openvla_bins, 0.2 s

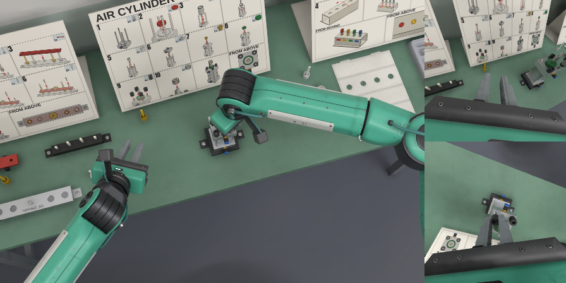R 49 -39 1280, 0 30 95, -72 67 -21, 14. L -179 13 1235, 18 -60 78, 97 22 -6, 19. Camera 1373, 0 -30 -95

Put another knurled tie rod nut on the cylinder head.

128 129 129 128 128 128 0 128 128 128 128 128 128 43
